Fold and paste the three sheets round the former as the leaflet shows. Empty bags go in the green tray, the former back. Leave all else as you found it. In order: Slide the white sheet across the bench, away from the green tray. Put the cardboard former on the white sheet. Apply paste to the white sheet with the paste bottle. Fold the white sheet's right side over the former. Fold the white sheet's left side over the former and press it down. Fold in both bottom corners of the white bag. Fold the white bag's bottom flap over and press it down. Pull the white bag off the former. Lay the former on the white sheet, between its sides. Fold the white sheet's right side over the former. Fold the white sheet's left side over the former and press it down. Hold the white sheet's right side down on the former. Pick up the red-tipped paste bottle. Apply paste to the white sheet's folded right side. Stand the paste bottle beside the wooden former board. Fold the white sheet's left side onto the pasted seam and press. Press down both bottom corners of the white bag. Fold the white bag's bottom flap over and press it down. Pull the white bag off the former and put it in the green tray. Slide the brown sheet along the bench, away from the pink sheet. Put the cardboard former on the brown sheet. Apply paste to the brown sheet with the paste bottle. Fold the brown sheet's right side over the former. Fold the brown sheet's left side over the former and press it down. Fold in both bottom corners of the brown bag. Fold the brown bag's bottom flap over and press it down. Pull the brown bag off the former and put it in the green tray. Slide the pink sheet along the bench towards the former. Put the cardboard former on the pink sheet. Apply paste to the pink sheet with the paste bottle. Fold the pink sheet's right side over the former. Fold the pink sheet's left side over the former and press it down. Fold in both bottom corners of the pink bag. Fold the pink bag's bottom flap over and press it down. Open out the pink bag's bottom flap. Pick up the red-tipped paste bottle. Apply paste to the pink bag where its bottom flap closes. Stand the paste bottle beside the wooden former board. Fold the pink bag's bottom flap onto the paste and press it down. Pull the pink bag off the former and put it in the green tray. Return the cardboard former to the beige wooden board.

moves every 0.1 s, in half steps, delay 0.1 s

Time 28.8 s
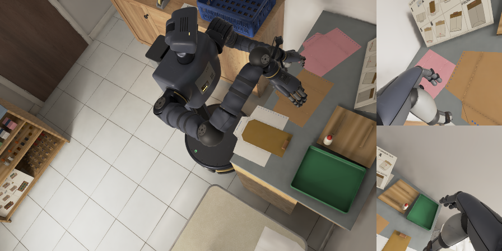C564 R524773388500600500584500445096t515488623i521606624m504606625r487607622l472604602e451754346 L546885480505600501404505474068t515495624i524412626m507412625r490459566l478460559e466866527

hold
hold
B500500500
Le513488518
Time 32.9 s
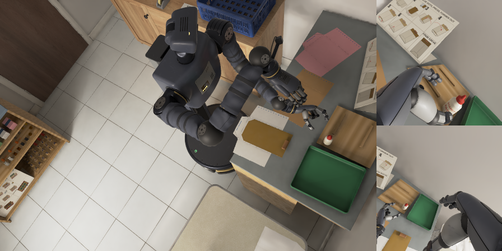C564 R524773388500600500584500445096t515488623i521606624m504606625r487607622l472604602e451754346 L566887397548534419414500449068t515495624i524412626m507412625r490459566l478460559e476875488

L517524471
L523534458
L526538453
L525534454
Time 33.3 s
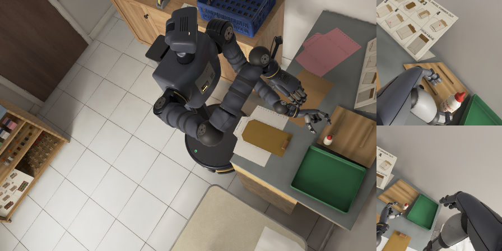C564 R524773388500600500584500445096t515488623i521606624m504606625r487607622l472604602e451754346 L570893389548534419414501449068t515495624i524412626m507412625r490459566l478460559e479873478

L522528460e528484454
L519520467
L515514474t500496500i500503500m500504500
L509510482t500495500i500504500m500505500
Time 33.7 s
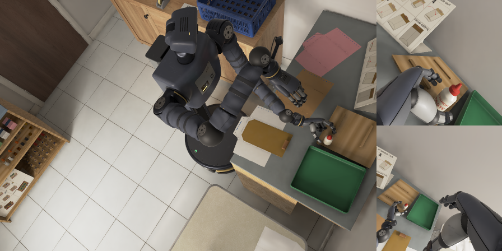C564 R524773388500600500584500445096t515488623i521606624m504606625r487607622l472604602e451754346 L575899382548534419414501449068t515495624i524412626m507412625r490459566l478460559e483871470

L504506491t500495500i500504500m500505500
Lt500496500i500504500m500505500
L500500500t500496500i500504500m500505500
Lt500496500i500505500m500505500
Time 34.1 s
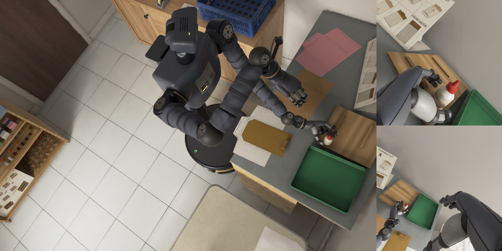C564 R524773388500600500584500445096t515488623i521606624m504606625r487607622l472604602e451754346 L576900379548534419414501449058t515490624i524417626m507417625r490459566l478460559e485869467

Lt500496500i500505500m500505500
Lt500496500i500505500m500505500
Lt500496500i500505500m500505500
Lt500496500i500505500m500505500
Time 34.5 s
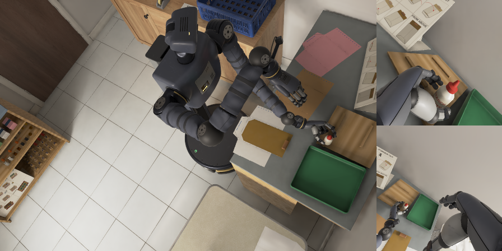C564 R524773388500600500584500445096t515488623i521606624m504606625r487607622l472604602e451754346 L576900379548534419414501449047t515485624i524423626m507424625r490459566l478460559e485869467

Lt500496500i500506500m500505500
Lt500496500i500506500m500505500
Lt500495500i500506500m500505500
Lt499500500i500506500m500502500
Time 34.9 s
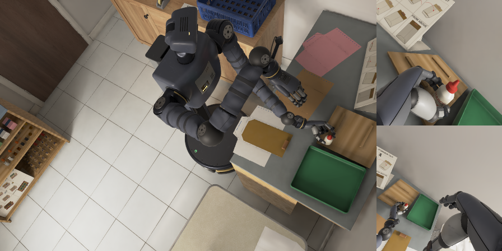C564 R524773388500600500584500445096t515488623i521606624m504606625r487607622l472604602e451754346 L576900379548534419414501449036t515481625i524430626m507430625r490459566l478460559e485869467

Lt500498500i500502500
Lt500493499i500502499m499502499r500500498l501500499
Lt501487498i499503499m499504499r500500497l501500497
Lt501486497i499505498m500505498
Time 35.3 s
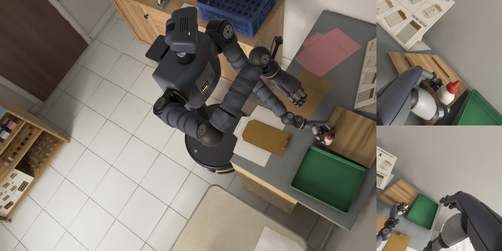C564 R524773388500600500584500445096t515488623i521606624m504606625r487607622l472604602e451754346 L576900379548534419414501449034t515481625i524432626m506431625r490459565l479460559e485869467

Lt501486497i499507498m500506498r500500497
Lt500491499i500506499m500505499r500500497l500500498
Ll500500498
L500498500r500500497l500499498
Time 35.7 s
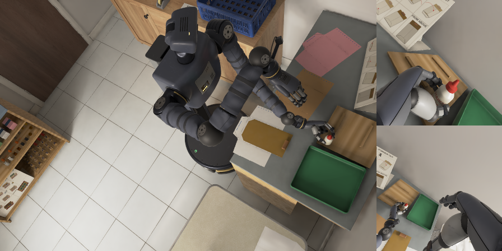C564 R524773388500600500584500445096t515488623i521606624m504606625r487607622l472604602e451754346 L576900379548534419414501449033t515479624i524432625m506431625r490459562l479460556e485869467

L499486502t500490498i499505499r500500497l500499498
L496470503504502497500
L490460506514506494500t501490498r500499498l500499498
L483456512529512488500
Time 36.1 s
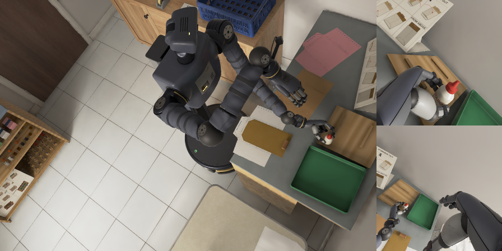C564 R524773388500600500584500445096t515488623i521606624m504606625r487607622l472604602e451754346 L576897380547535419413502450033t515480625i524432626m506432626r490460559l479459553e484870468

L476454517541518480500t502489498r499499498l500499498e521504557
L469458522550522476500t502487498i499506499m500505498r499499498e535500569
L464462522555524474500t502486498m500506498e534494566
L462462521558526473500i499507498r500499499e535488560
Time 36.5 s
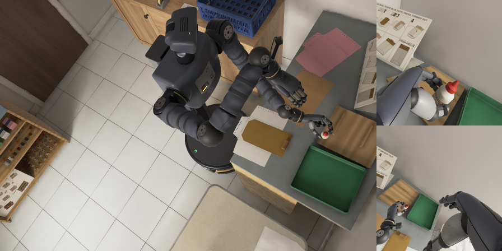C564 R524773388500600500584500445096t515488623i521606624m504606625r487607622l472604602e451754346 L570887384543555429410530468033t515480625i524432626m506432625r490458556l478458551e489870483

L462462521558526473500r500499499e539484556
L462462521558526473500t501487497e545480549
L464462522558526473500e547474544
L464464522556526472500e546470537
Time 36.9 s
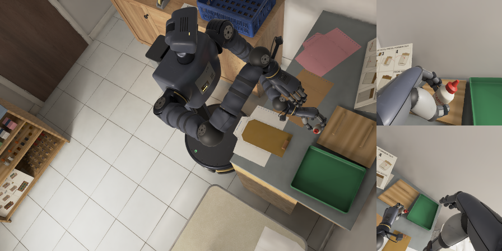C564 R524773388500600500584500445096t515488623i521606624m504606625r487607622l472604602e451754346 L562881389544572447415552500033t515480625i523432625m507432625r490457556l478458551e496868492

L465470521556526472500e543470530
L466482519556526472500e539470524
L469496518554526469500e536472522
L473510518552526468500e529474522
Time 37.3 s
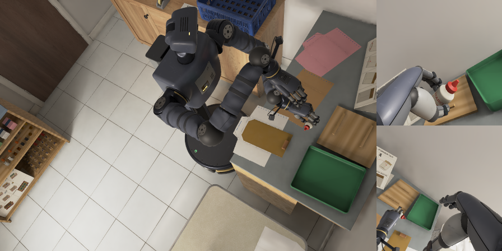C564 R524773388500600500584500445096t515488623i521606624m504606625r487607622l472604602e451754346 L554875395554580474433559545033t515480624i523432625m507432625r490457556l478458551e507860500

L474520516552526468500
L476524517553528466500
L475524519553528466500
L475524519552528468500
